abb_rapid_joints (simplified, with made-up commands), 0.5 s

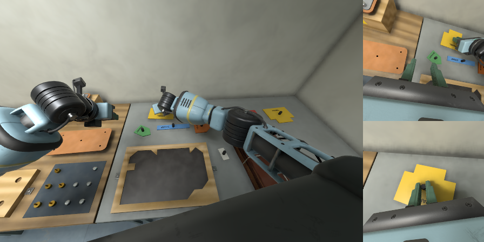R joints 91 5 -80 49 -140 49 45, 739 -37 31, 65 12 -75, 19 -98 0, 13. L joints 86 39 -56 113 -133 91 50, 569 170 189, 56 -9 -82, -17 -99 0, 38. Torso joints 433. Base. Head -14 48. Camera 176 -19 542, 65 -16 -74, -24 -97 0
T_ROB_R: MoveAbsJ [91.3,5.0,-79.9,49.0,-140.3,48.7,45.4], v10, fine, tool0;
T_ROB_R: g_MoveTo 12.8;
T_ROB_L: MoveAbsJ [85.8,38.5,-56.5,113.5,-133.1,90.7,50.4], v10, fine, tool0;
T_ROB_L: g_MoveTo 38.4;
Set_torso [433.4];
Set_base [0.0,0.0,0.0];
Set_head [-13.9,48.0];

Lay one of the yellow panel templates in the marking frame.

T_ROB_R: MoveAbsJ [93.3,13.0,-81.4,75.0,-143.9,63.1,57.6], v300, fine, tool0;
T_ROB_R: g_MoveTo 0.0;
T_ROB_L: g_MoveTo 38.8;
Set_base [0.1,0.0,0.0];
Set_head [-13.9,47.9];
